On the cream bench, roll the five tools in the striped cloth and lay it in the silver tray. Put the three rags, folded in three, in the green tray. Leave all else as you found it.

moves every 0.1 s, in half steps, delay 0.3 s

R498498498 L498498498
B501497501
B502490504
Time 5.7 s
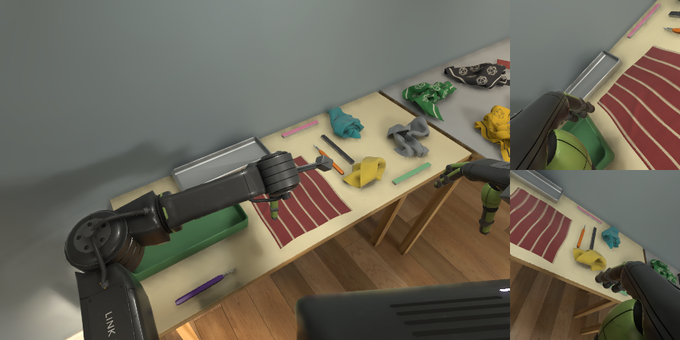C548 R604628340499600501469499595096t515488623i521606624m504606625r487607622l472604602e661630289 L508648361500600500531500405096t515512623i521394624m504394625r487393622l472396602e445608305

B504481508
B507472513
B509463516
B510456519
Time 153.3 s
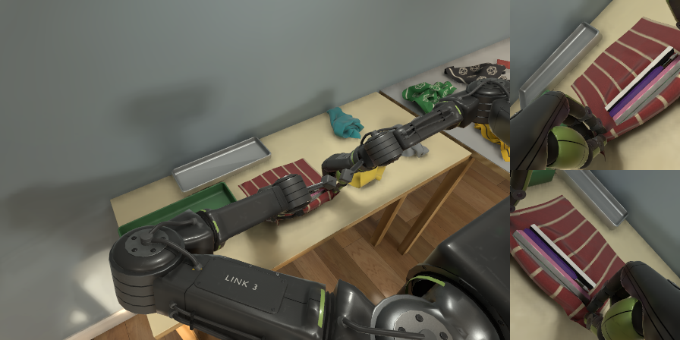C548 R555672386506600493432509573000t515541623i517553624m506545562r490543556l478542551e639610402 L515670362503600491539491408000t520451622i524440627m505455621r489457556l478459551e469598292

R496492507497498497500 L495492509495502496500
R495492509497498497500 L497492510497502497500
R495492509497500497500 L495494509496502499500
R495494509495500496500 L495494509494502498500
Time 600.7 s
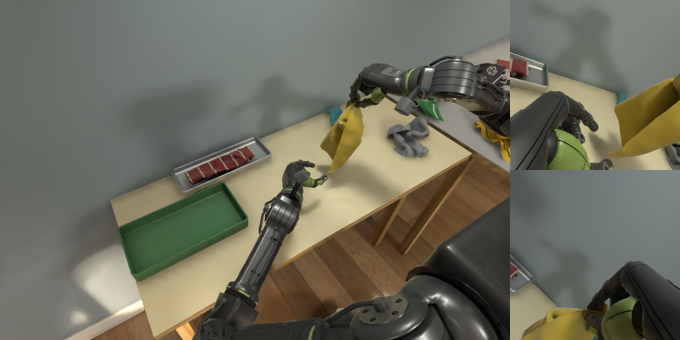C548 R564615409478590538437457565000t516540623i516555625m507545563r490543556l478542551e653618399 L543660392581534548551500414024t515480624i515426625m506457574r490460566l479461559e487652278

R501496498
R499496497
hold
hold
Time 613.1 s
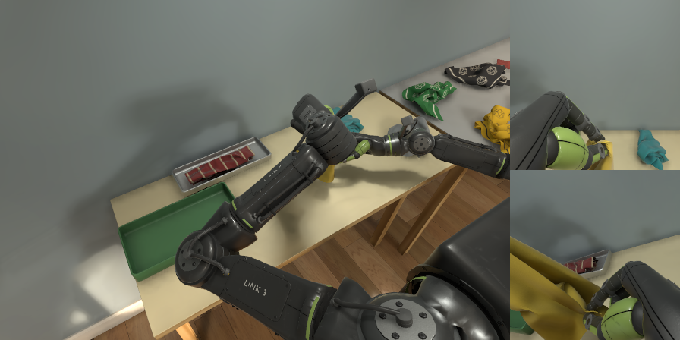C548 R558659401420538453449500586000t516540623i517555625m507545564r490543557l478542551e678646372 L542612392548565559566518427000t516461625i518448626m506455563r490457556l478459551e482626308

Rt500495500i500504500m500500502l500500502
Rt500499500r500500502
Rm500500502r500500501l501500502
Rm500500502
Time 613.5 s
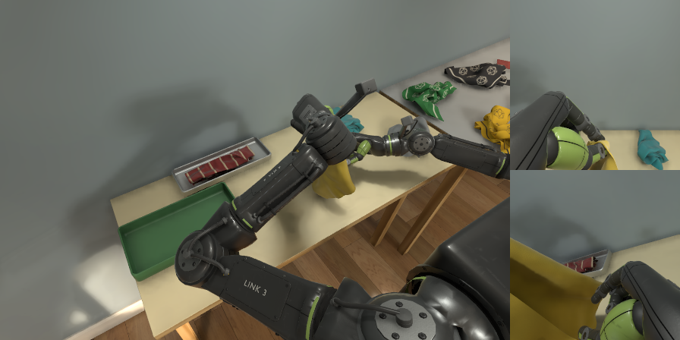C548 R558659401420538453449500586019t515523624i515571625m507543570r490540564l479539557e678646372 L542611392548565559566518427000t516461625i518448626m506455563r490457556l478459551e482626308

hold
Rl500500501
hold
hold
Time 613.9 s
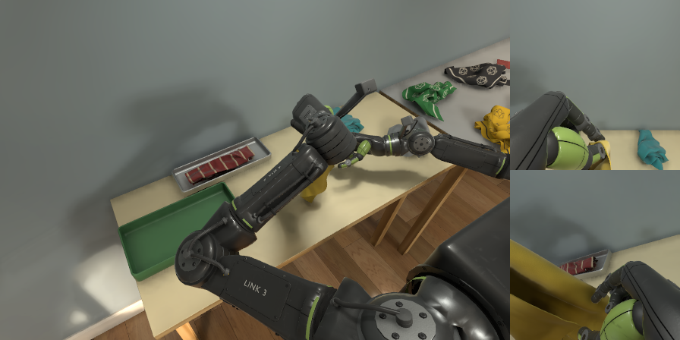C548 R558659401420538453449500586020t515522624i515572626m507543573r490540566l479539559e678646372 L542612392548565559566518427000t516461625i518448626m506455563r490457556l478459551e482626308

hold
hold
hold
hold
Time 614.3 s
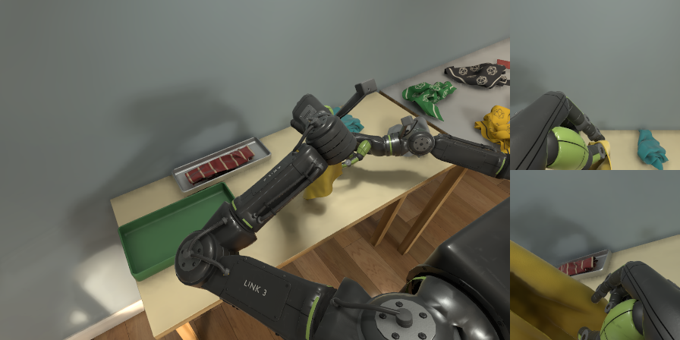C548 R558659401420538453449500586020t515522624i515572626m507543574r490540566l479539559e678646372 L542612392548565559566518427000t516461625i518448626m506455563r490457556l478459551e482626308

hold
hold
hold
hold
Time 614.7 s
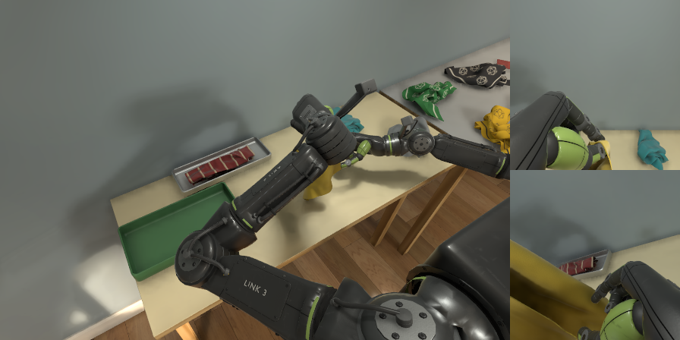C548 R558659401420538453449500586020t515522624i515572626m507543574r490540566l479539560e678646372 L542612392548565559566518427000t516461625i518448626m506455563r490457556l478459551e482626308

hold
hold
hold
hold
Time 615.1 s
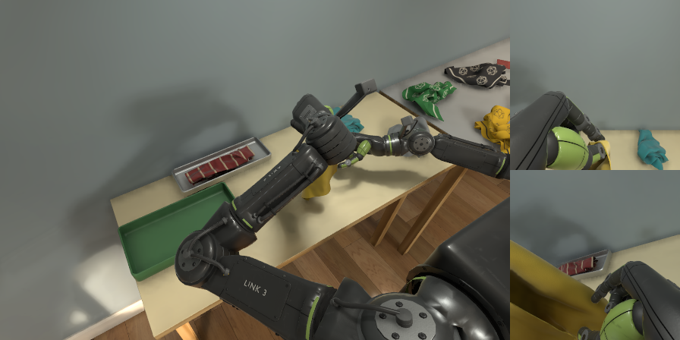C548 R558659401420538453449500586020t515522624i515572626m507543574r490540566l479539560e678646372 L542612392548565559566518427000t516461625i518448626m506455563r490457556l478459551e482626308

hold
hold
hold
hold
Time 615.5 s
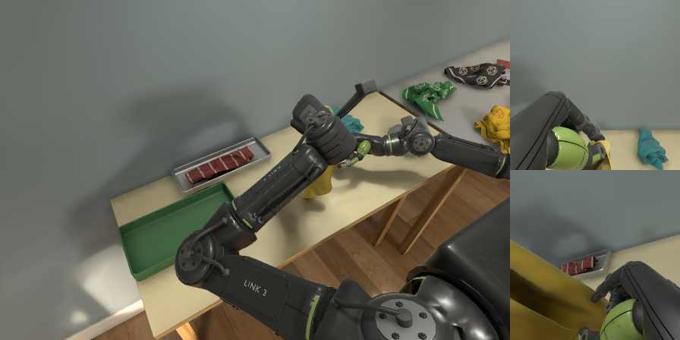C548 R558659401420538453449500586020t515522624i515572626m507543574r490540566l479539560e678646372 L542612392548565559566518427000t516461625i518448626m506455563r490457556l478459551e482626308

hold
hold
hold
hold
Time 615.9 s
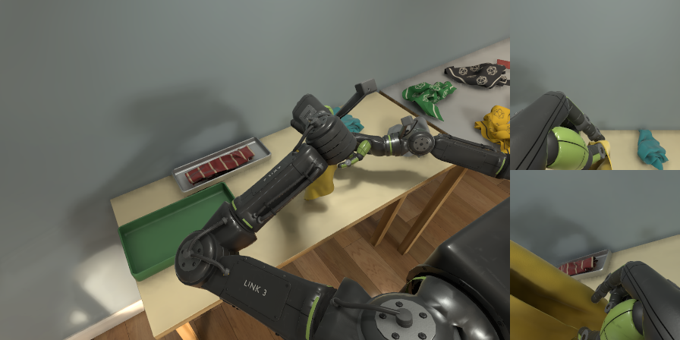C548 R558659401420538453449500586020t515522624i515572626m507543574r490540566l479539560e678646372 L542612392548565559566518427000t516461625i518448626m506455563r490457556l478459551e482626308

hold
hold
hold
hold
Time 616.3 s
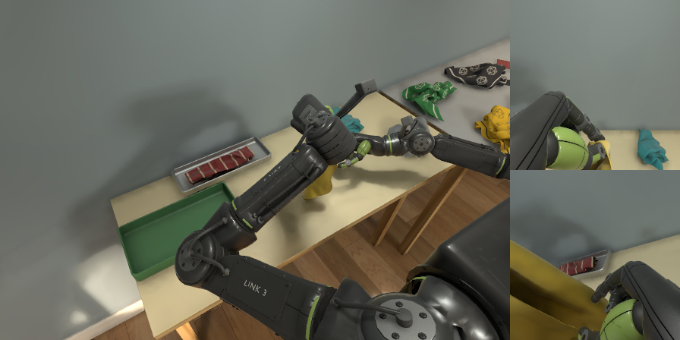C548 R558659401420538453449500586020t515522624i515572626m507543574r490540566l479539560e678646372 L542612392548565559566518427000t516461625i518448626m506455563r490457556l478459551e482626308

hold
hold
R501498498500498500500t500503500i500496500
R501498498500496500500i500496499
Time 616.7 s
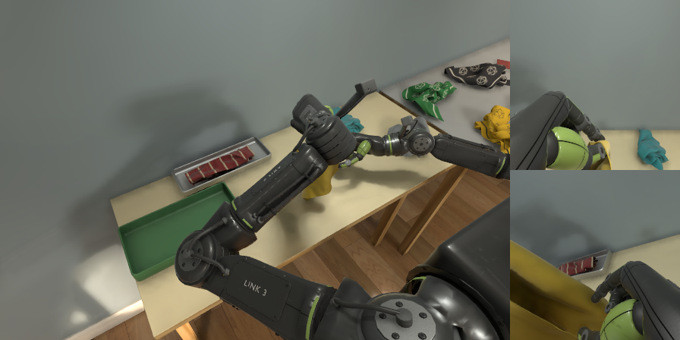C548 R558659401420538453449500586020t515522624i515572626m507543574r490540566l479539560e678646372 L542612392548565559566518427000t516461625i518448626m506455563r490457556l478459551e482626308

R501496498500494500500t501508499i501492499m500500498r500500498l500500498
R503496499500494500500t500501500i500498500m499500501r500500499l501500500e500492508
R503496499502492501500t500504499i500495499m499500500r500500499l500500499
R503496497502490501500t499498501i499502501m500500502r500500501l500500501
